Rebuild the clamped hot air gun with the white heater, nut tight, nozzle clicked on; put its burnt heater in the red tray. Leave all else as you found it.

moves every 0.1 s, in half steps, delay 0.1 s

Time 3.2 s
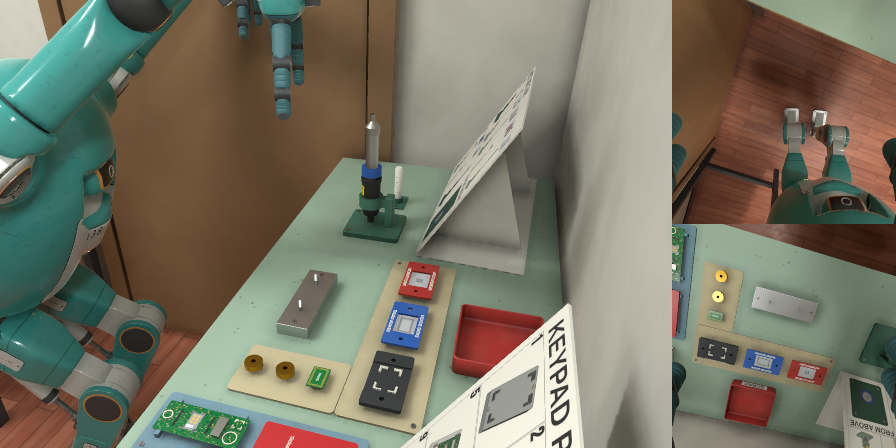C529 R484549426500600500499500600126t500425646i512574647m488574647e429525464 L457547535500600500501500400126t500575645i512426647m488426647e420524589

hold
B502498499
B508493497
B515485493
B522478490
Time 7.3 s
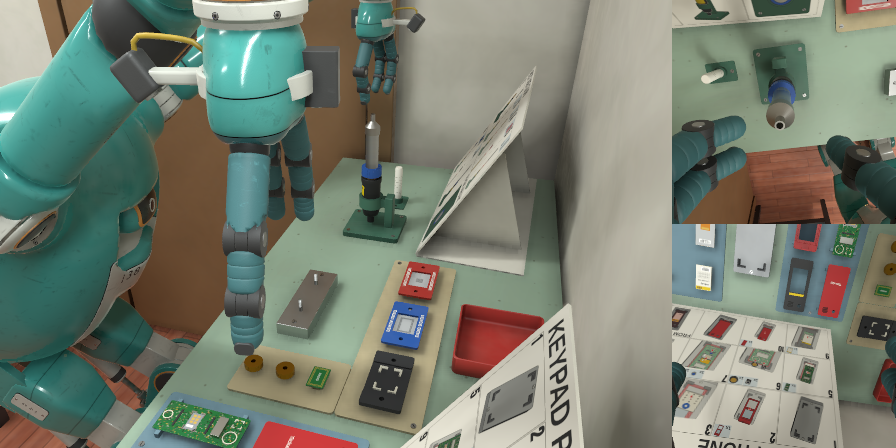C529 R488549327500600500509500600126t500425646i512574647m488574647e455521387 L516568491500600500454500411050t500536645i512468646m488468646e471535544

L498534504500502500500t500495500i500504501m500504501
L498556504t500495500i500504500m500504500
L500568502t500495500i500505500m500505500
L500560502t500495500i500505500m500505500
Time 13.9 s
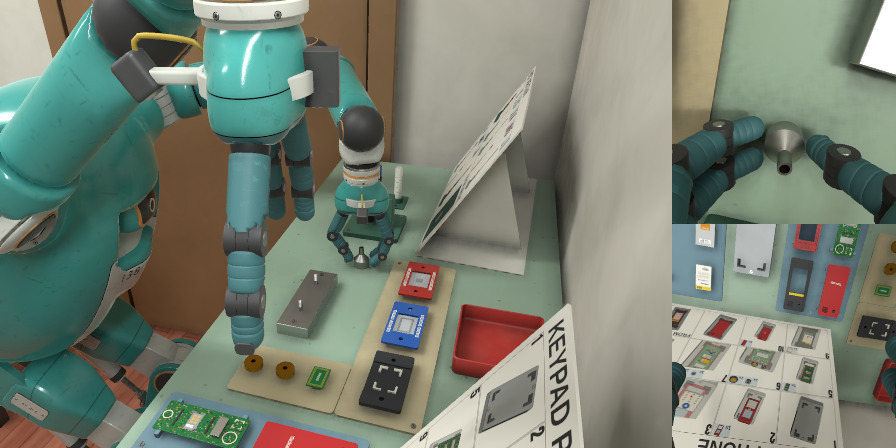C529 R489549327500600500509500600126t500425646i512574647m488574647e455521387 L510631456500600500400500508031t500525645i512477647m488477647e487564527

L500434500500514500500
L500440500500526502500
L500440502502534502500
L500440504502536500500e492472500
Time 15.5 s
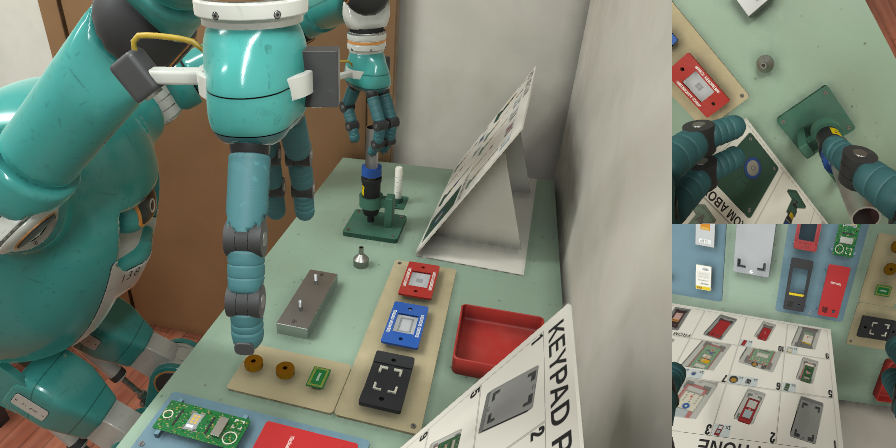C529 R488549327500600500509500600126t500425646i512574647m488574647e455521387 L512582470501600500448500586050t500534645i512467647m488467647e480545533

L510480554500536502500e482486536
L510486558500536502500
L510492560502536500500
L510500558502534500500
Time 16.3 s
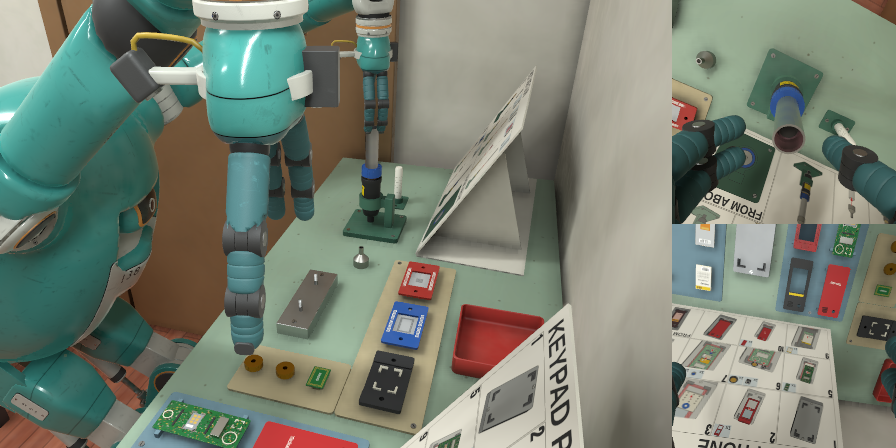C529 R488549327500600500509500600126t500425646i512574647m488574647e455521387 L516583492500600500494500600050t500534645i512467647m488467647e475546549

L502590500e502530518
L500586500
L500564500
L500542500
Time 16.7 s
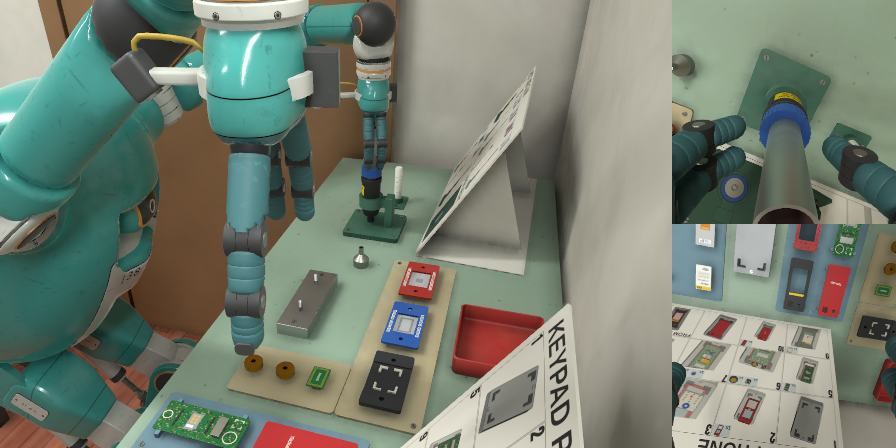C529 R489549327500600500509500600126t500425646i512574647m488574647e455521387 L516601492500600500495500600050t500534645i512467647m488467647e476553553

L500520500
hold
L500500500
hold
Lt500496500i500504500m500504500
Lt500488500i500512500m500512500
L500500502502498500500i500512500m500512500
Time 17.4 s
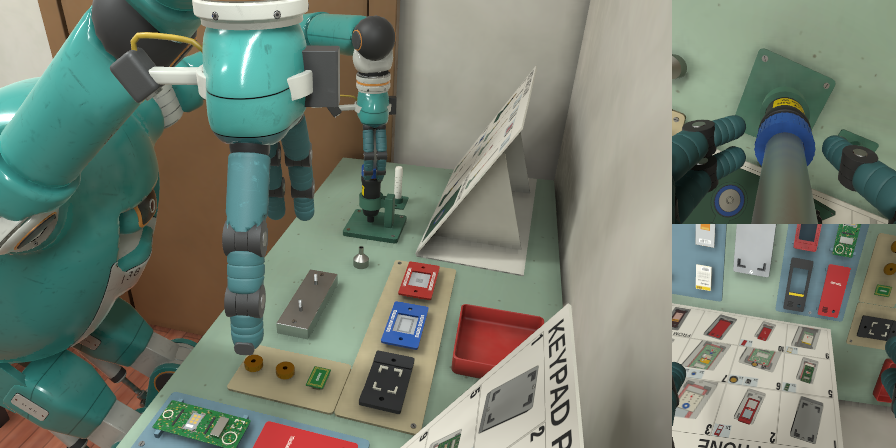C529 R488549327500600500509500600126t500425646i512574647m488574647e455521387 L516605492500600500495500600049t500534645i512468647m488467647e476556554

Lt500488500i500512500m500512500
Lt500499499i500500499m500500499
Lt500490496i500507497m500507497
Lt500480491i500514494m500514494
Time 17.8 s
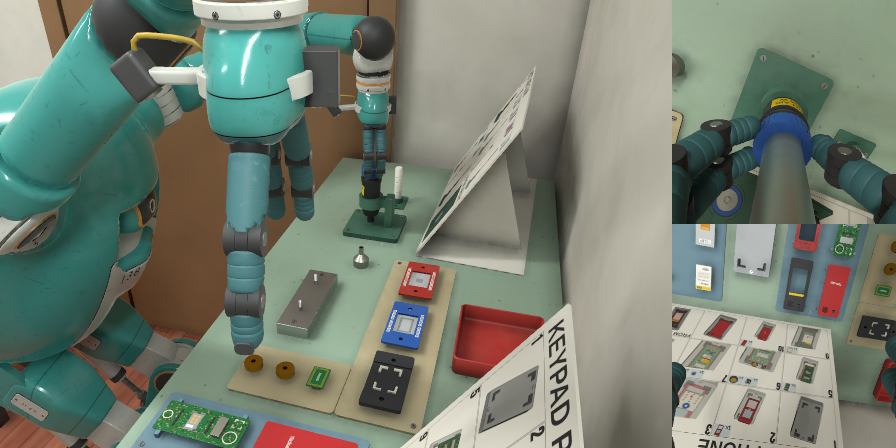C529 R488549327500600500509500600126t500425646i512574647m488574647e455521387 L516605492500600500494500600031t500525646i512477647m488477647e476556554

Lt500476489i500518493m500518493
L500498498500492500500t500477490i500517494
L500498498498454500500t500475490i500520493m500519494
L500498498498414498500t500476490e496490502
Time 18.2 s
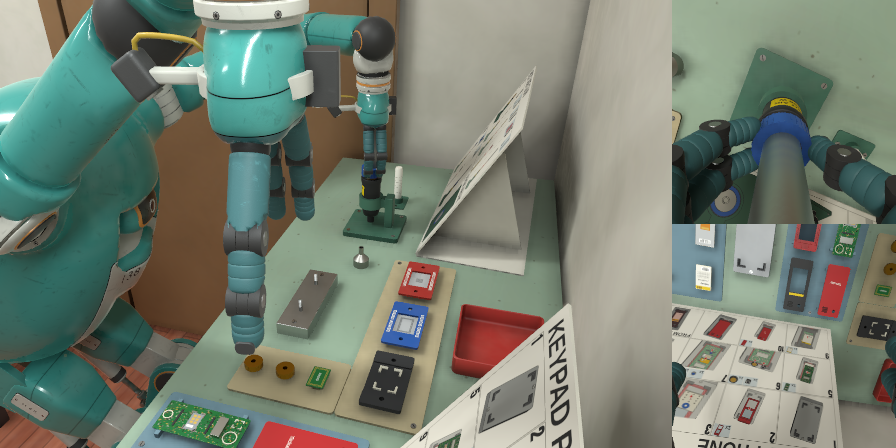C529 R489549327500600500509500600126t500425646i512574647m488574647e455521387 L516605492500600501492499600028t500523644i512478646m488478646e476556554

L500498498498392498500
L500500498498388500500
L500500498498388500500e496486498
L500498498500388500500
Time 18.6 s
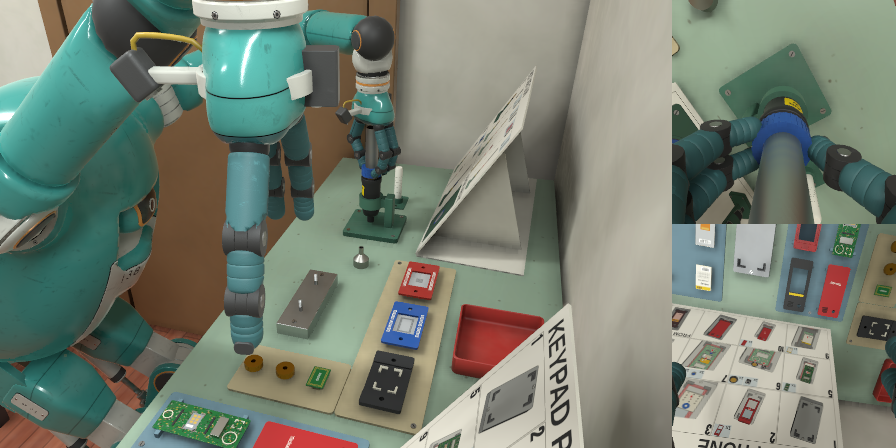C529 R488549327500600500509500600126t500425646i512574647m488574647e455521387 L516605492500600500429500570027t500523644i512478646m488478646e476554554

L502498498500390498500
L502500500498388498500
L502500500498388498500e494488502
L502500500500390498500
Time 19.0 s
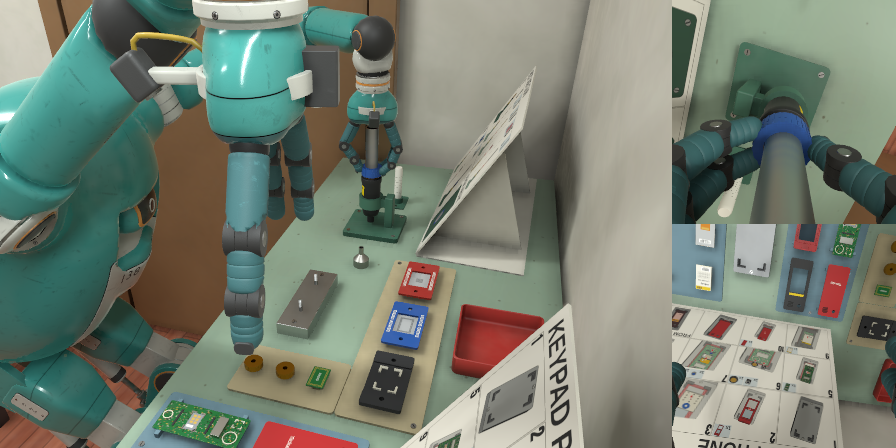C529 R488549327500600500509500600126t500425646i512574647m488574647e455521387 L516605492500600500400500496027t500523644i512478646m488479646e475552554

L502500500500390498500
L502500500500390498500e494486500
L502500502500388500500
L502500502500388500500
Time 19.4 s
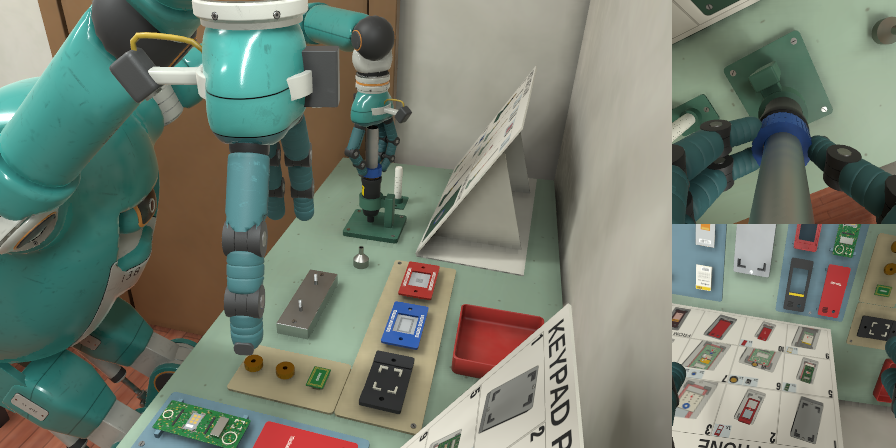C529 R488549327500600500509500600126t500425646i512574647m488574647e455521387 L516605492500600500434500424027t500523644i512478646m488478646e474549553

L502500502500388498500e494484498
L502500502500396498500
L500500502500436500500
L500500502500476500500
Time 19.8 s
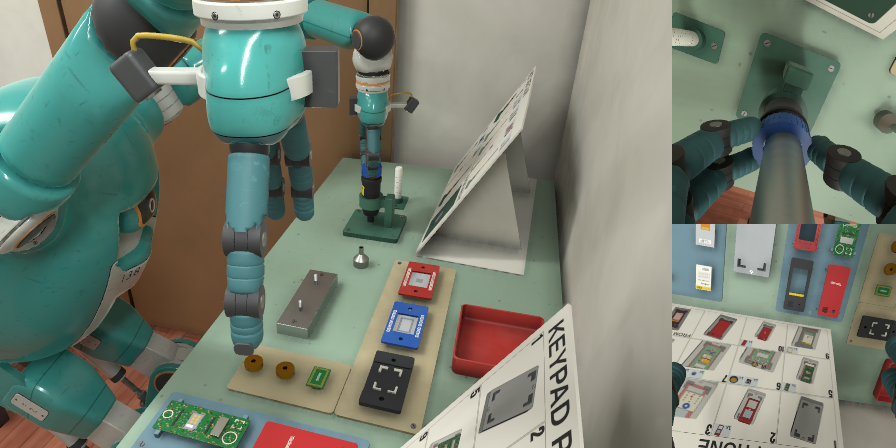C529 R488549327500600500509500600126t500425646i512574647m488574647e455521387 L516605492500600500509500400027t500523644i512478646m488478646e473547553

hold
hold
L500500502502500500500t500482493i500515495m500514495
Lt500494498i500505499m500505499
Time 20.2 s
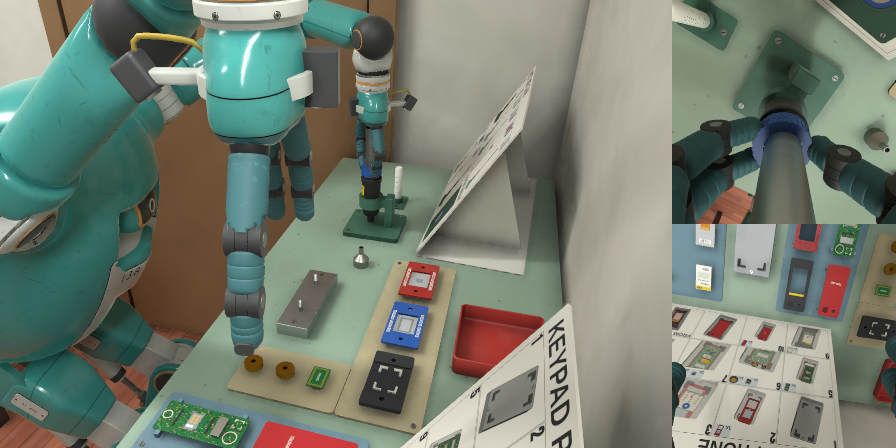C529 R488549327500600500509500600126t500425646i512574647m488574647e455521387 L516605492500600500520500402027t500523644i512478646m488478646e473546553

Lt500501500i500499500m500499500
L500500502500506500500t500502500i500498500m500498500
L500500502500544500500t500502500i500497500m500496500
L500500500502586500500t500503500i500496500m500496500
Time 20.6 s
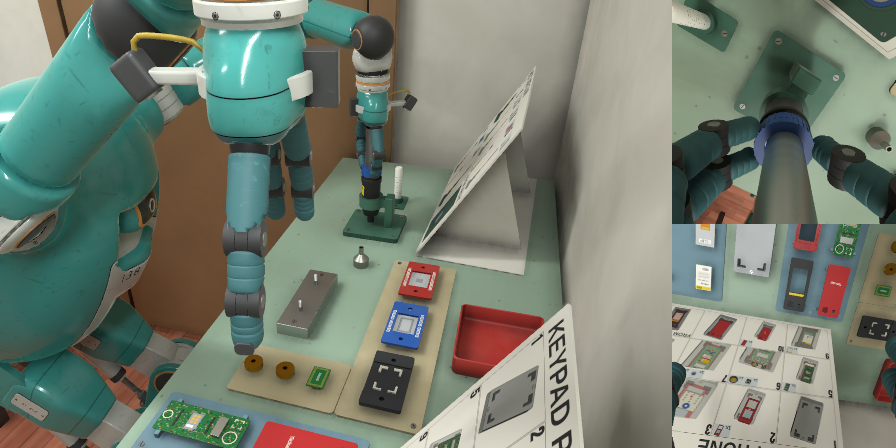C529 R488549327500600500509500600126t500425646i512574647m488574647e455521387 L516604492500600500515500401032t500526645i512476646m488477646e473546553

L500500500502608500500t500505500i500495500m500494500e504508500
L500500500502610500500t500505501
L500500500500610500500t500503501i500497500
L500502500500610502500e504510500
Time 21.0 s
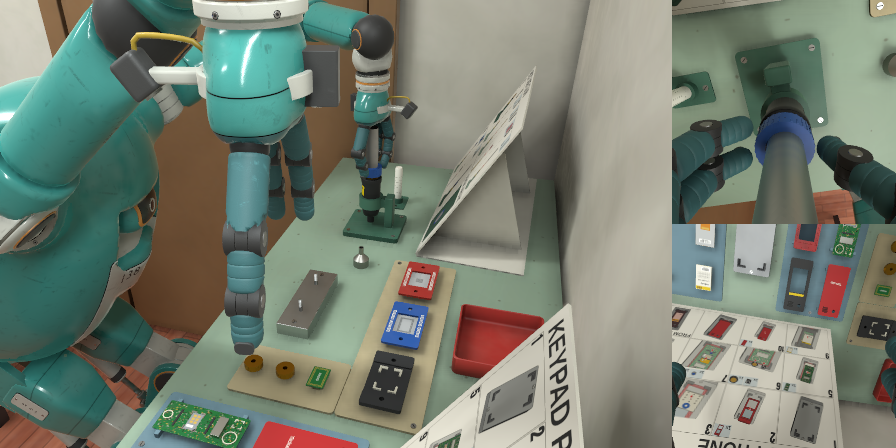C529 R488549327500600500509500600126t500425646i512574647m488574647e455521387 L516604492501600500441501419043t500531645i512472646m488471646e474548553

L500500500500610502500t500499500
L500498498500610500500t500499500
L500500500500612500500
L500502500502610500500e502506500
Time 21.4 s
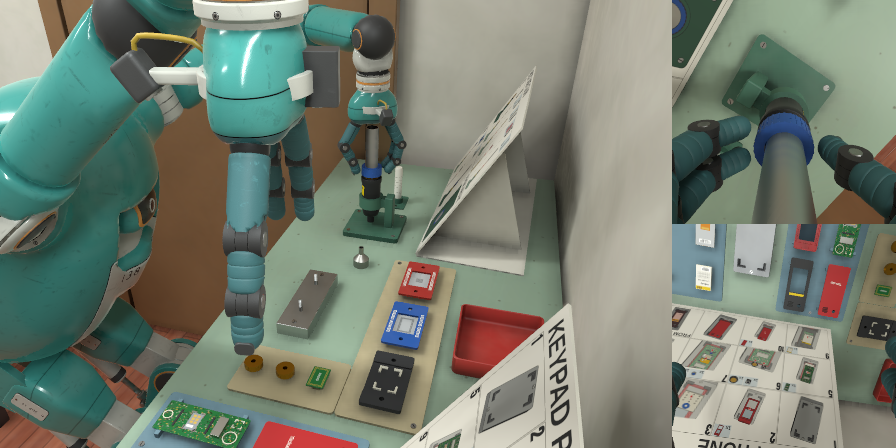C529 R488549327500600500509500600126t500425646i512574647m488574647e455521387 L516604492500600500401500488043t500531645i512471646m488470646e475551554

L500502500502610500500
L500498498500610500500
L500500500500612502500
L500500502502610500500e502506500
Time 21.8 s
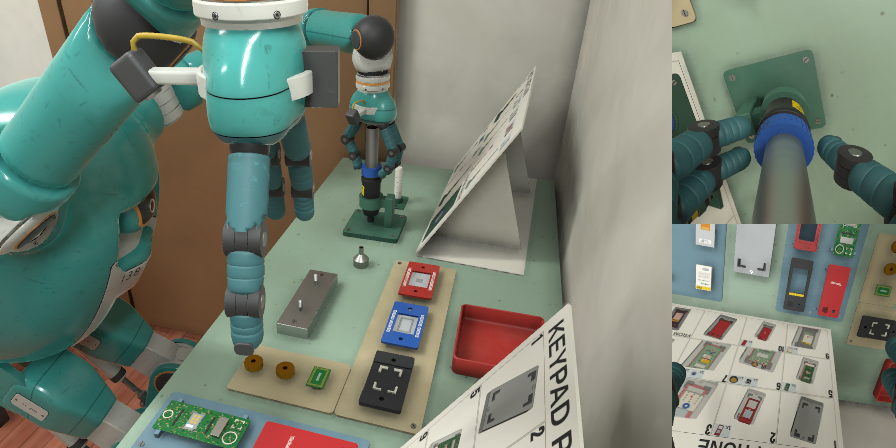C529 R488549327500600500509500600126t500425646i512574647m488574647e455521387 L516604492500600500423500564043t500531645i512471646m488470646e475554554

L500500500500610500500
L500500500500610500500
L500500500502612500500e504508498
L500500500502612500500
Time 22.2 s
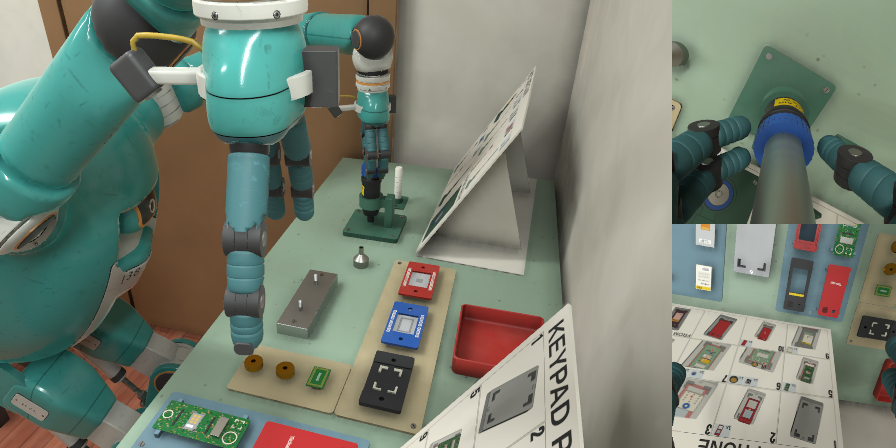C529 R489549327500600500509500600126t500425646i512574647m488574647e455521387 L516605492500600500505500600043t500531645i512471646m488470646e476556554

L500500500500610500500
L500502500500610502500e502506500
L500500500502610500500
L500498500502610500500
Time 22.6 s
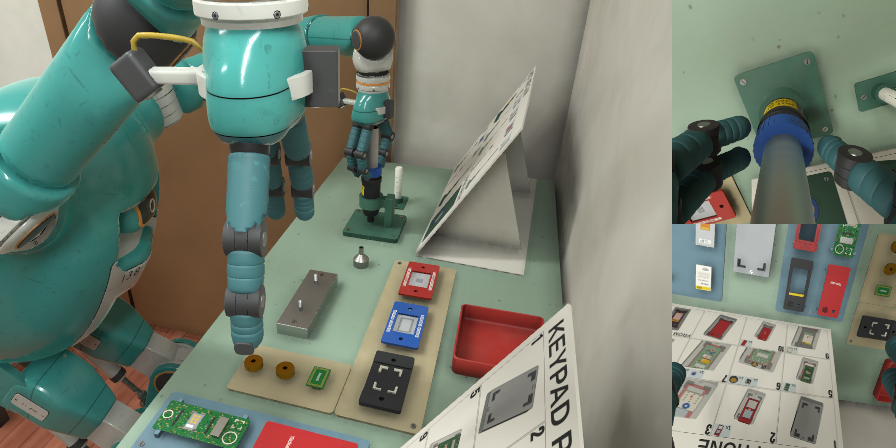C529 R489548327500600500509500600126t500425646i512574647m488574647e455521387 L516605492500600500570500572043t500531645i512471646m488470646e477558554

L500500500500610500500
R500500500 L500502500500610500500e502506500
L500502500502610500500
L500500500502610500500
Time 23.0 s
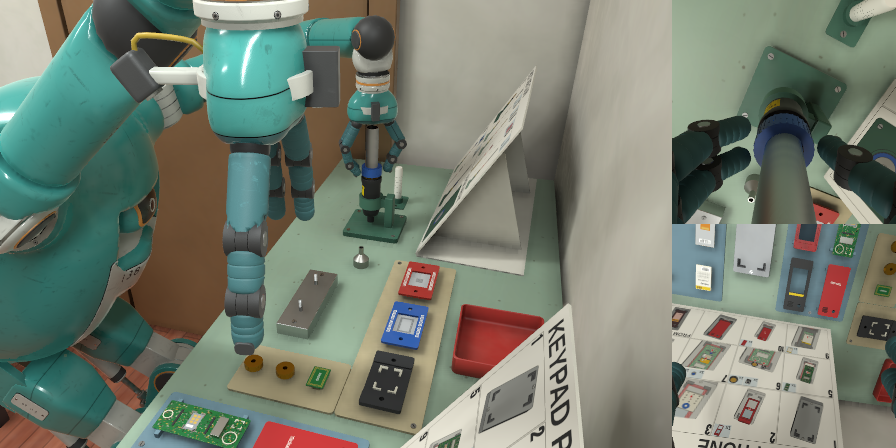C529 R488549327500600500509500600126t500425646i512574647m488574647e455521387 L516605492500600500600500499043t500531645i512471646m488470646e477560554

L500500500500610502500
L500500500500602502500e502504498
L500500500500564500500
L500498500500524498500
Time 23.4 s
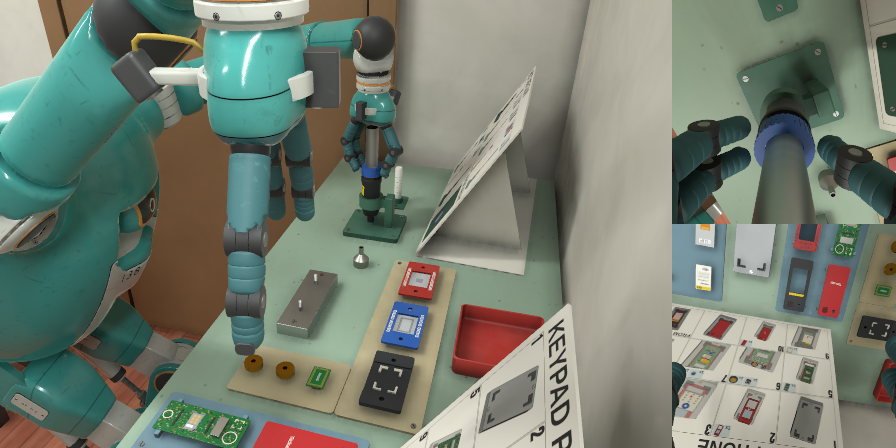C529 R489549327500600500509500600126t500425646i512574647m488574647e455521387 L516605492500600500572500431043t500531645i512471646m488470646e478561554

hold
hold
L500502500500498502500t500496500i500504500m500504500
Lt500488500i500511500m500512500
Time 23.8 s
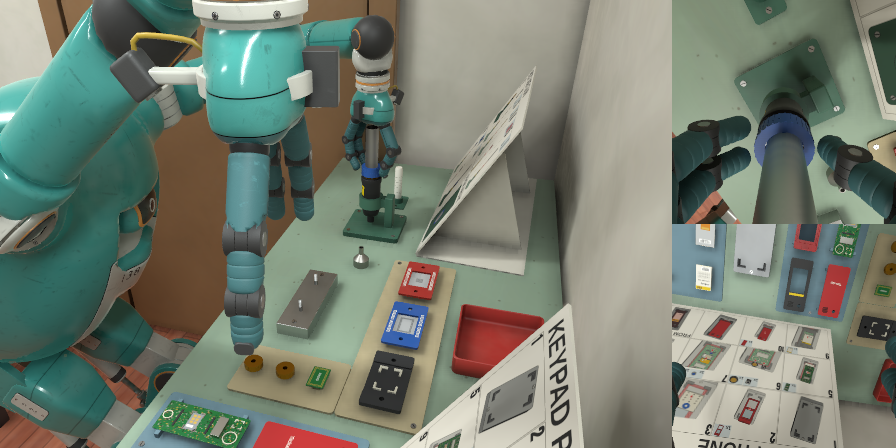C529 R488549327500600500509500600126t500425646i512574647m488574647e455521387 L516605492500600500569500427043t500531645i512471646m488470646e478561554

L500500500500498500500t500488500i500511500
L500500500t500499500i500499500m500499500
Lt500496498i500501499m500500499
L500502500500492500500t500489495i500506497m500506497
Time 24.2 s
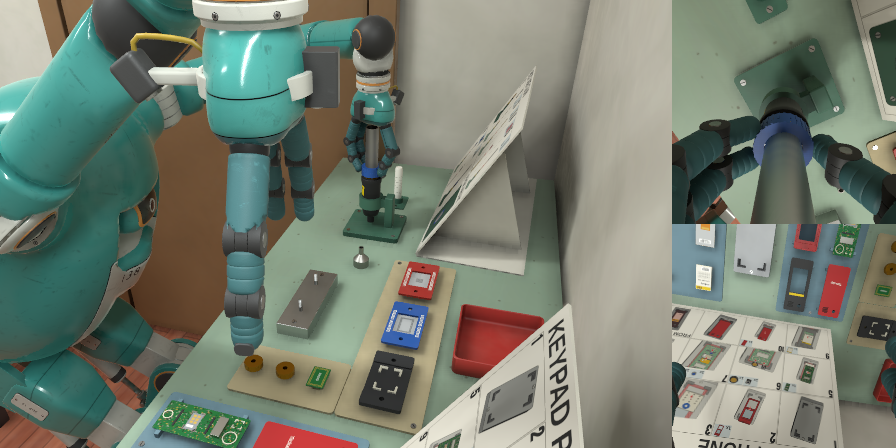C529 R488549327500600500509500600126t500425646i512574647m488574647e455521387 L516605492500600500569500428033t500526646i512476647m488476647e478561554

L500500500500454500500t500484494i500510497m500510497
L498498500500414500500t500486495
L498498502500394500500t500484495i500511497m500511497e496488502
L498498500500390500500
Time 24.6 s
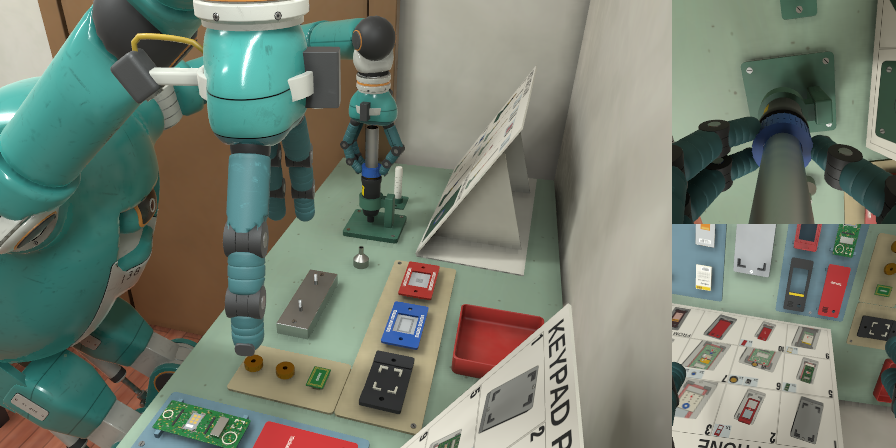C529 R489549327500600500509500600126t500425646i512574647m488574647e455521387 L516605492500600500593500463029t500524645i512477646m488478646e478561554

L498498500500390500500
L498498500500390500500e496492502
L498498500498390500500
L498498500500390500500e494484502
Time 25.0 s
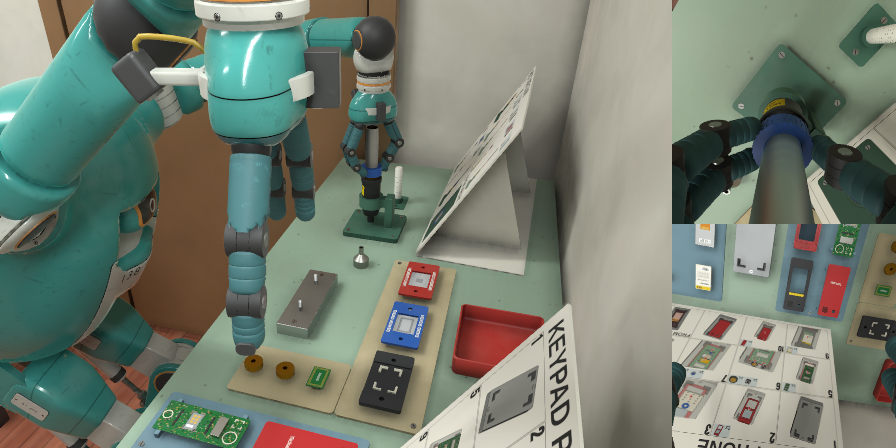C529 R489549327500600500509500600126t500425646i512574647m488574647e455521387 L516605492500600500591500542029t500524645i512478646m488478646e477559554

L498498500500390500500
L498498500500390500500
L500498500500390500500
L500498498500392500500e496488500
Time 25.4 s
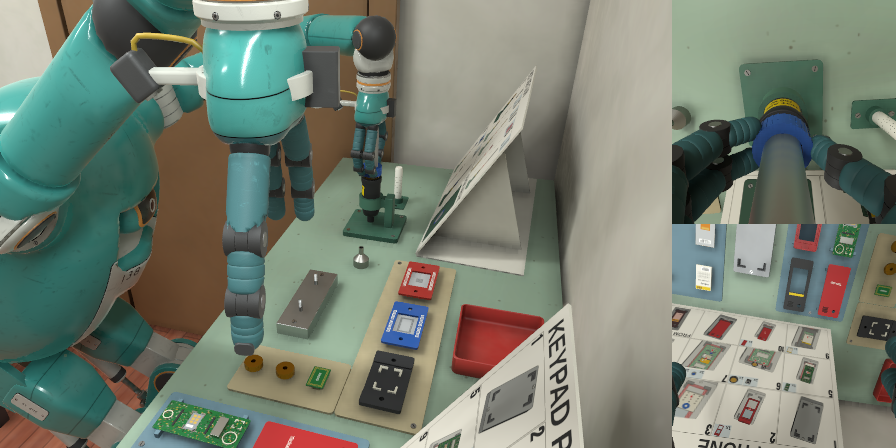C529 R489549327500600500509500600126t500425646i512574647m488574647e455521387 L516605492500600500531500595029t500524645i512478646m488478646e476557554

L500498498500390498500
L500498498500390498500
L500498500498390498500e496488500
L500498500498390500500
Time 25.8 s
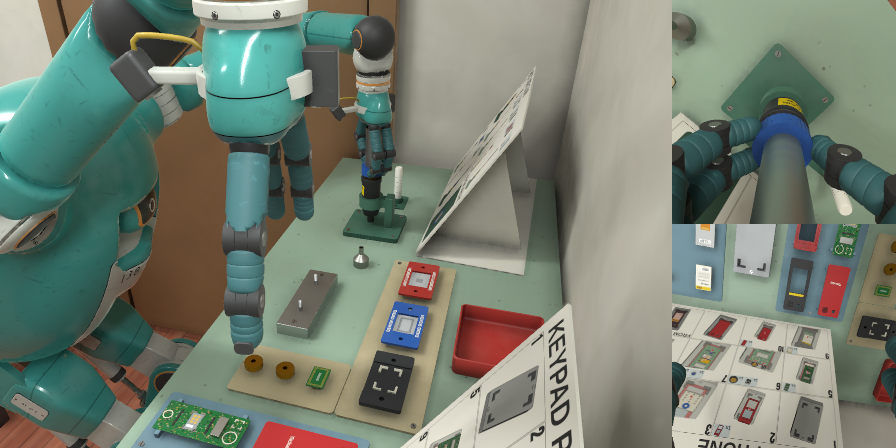C529 R488549327500600500509500600126t500425646i512574647m488574647e455521387 L516605492500600501453499588029t500524645i512478646m488478646e476555554

L500498500500388500500
L500498498500390500500e496486498
L502498500500390498500
L502498500500390498500
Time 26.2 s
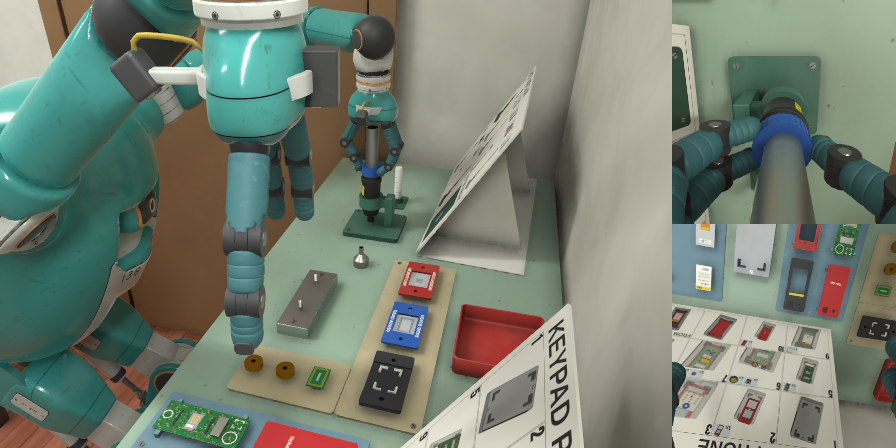C529 R488549327500600500509500600126t500425646i512574647m488574647e455521387 L516604492500600500403500526029t500524645i512478646m488478646e475553554

L502498500500388500500
L502498500500390500500e494486500
L502498500500390498500
L500498500500390498500
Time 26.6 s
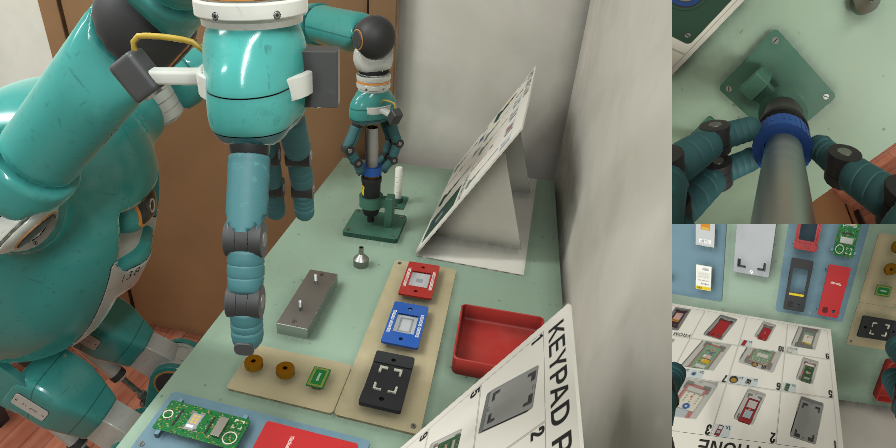C529 R488549327500600500509500600126t500425646i512574647m488574647e455521387 L516604492500600500415500447029t500524645i512478646m488478646e475550553

L500498502500388500500e494486500
L500498502500388500500
L500498502500390500500
L500498502500398498500e494486498
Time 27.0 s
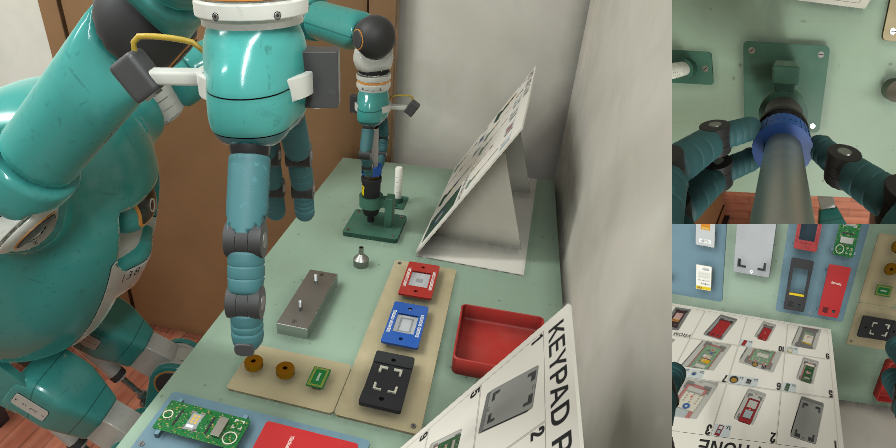C529 R488549327500600500509500600126t500425646i512574647m488574647e455521387 L516604492500600500480500402029t500524645i512478646m488478646e474548553

L500498502500434500500
hold
L500500502500496500500
hold
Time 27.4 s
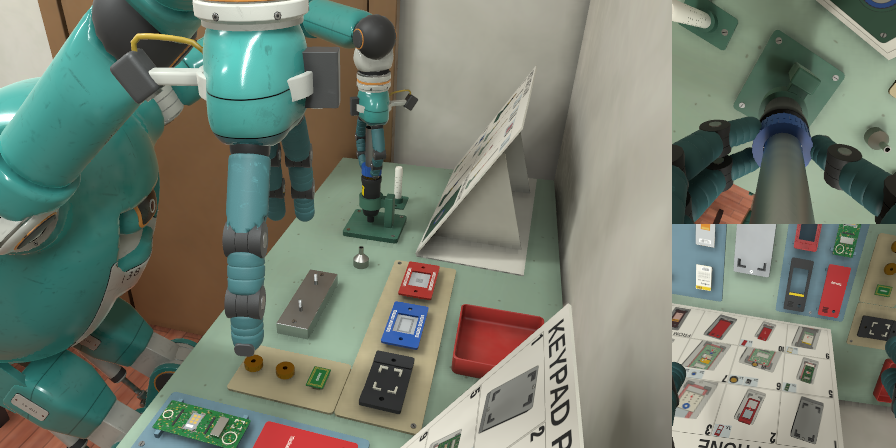C529 R489549327500600500509500600126t500425646i512574647m488574647e455521387 L516604492500600500520500402029t500524645i512478646m488478646e473546553

hold
Lt500488496i500508498m500508498
L500498502500498500500t500496499i500503499m500503499
Lt500501500i500499500m500499500
L500500502502508500500t500502500i500498500m500498500
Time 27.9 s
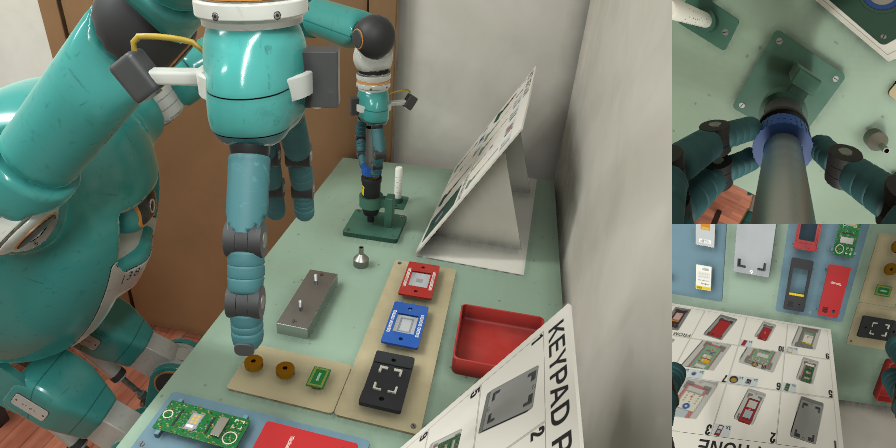C529 R488549327500600500509500600126t500425646i512574647m488574647e455521387 L516604492500600500521500402030t500525645i512477646m488478646e473546553

L500500500502546500500t500503500i500496500m500496500
L500500500500586500500t500503500i500495500m500495500
L498502500500606502500t500504499m500495500e504510502
L498500500500612500500t500503500i500497501
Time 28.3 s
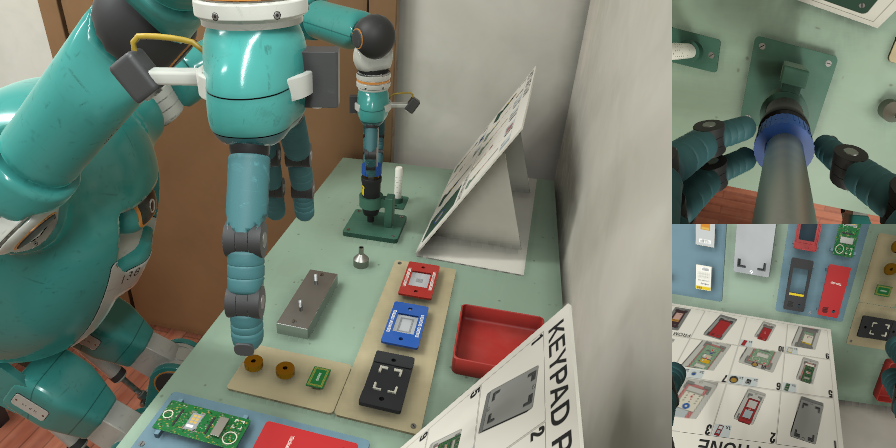C529 R488549327500600500509500600126t500425646i512574647m488574647e455521387 L516604492500600500479500402038t500529646i512473646m488473646e473547553

L500500498500612500500
L500500500500610500500i500498500m500499500e504510500
R500500500 L500500500500610500500i500499500
L500500500500612500500
